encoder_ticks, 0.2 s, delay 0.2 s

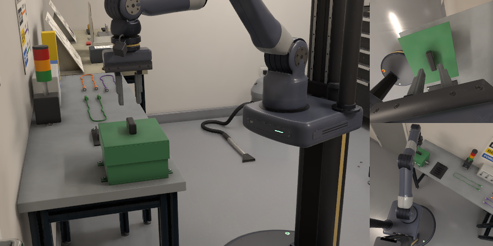R joints -4 53 39 0 88 -64, 667 43 183, 0 0 -100, 92 -38 0, 32. Torso joints 533. Base. Camera 1221 1017 493, -56 -76 -32, -80 60 -2
2003,2650,2497,2049,3044,1325,32,533,0,0,2048

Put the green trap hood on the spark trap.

done
